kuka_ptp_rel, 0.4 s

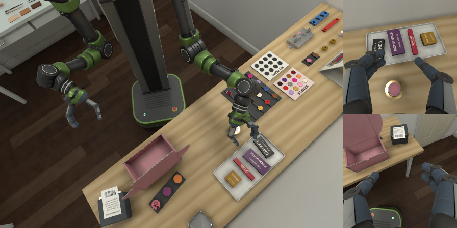R joints 28 -12 137 62 -102 62, 469 -249 219, 76 11 -64, 14 -99 0, 92, tips 0 -55 146, 12 54 146, -12 54 146. L joints 29 13 95 46 -80 62, 646 427 113, 65 23 -73, 26 -96 -7, 63, tips 0 41 145, 12 -39 146, -12 -39 146. Torso joints 609. Base. Camera 821 146 941, -40 -3 -92, 15 98 -10

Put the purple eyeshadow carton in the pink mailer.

R: PTP_REL {A1 0.06, A2 -0.05, A3 0.07, A4 0.04, A5 -0.03, A6 -0.02}
R: GRIP(91.6)
L: PTP_REL {A1 -1.89, A2 9.74, A3 -19.61, A4 -2.59, A5 11.78, A6 -0.44}
L: GRIP(63.2)
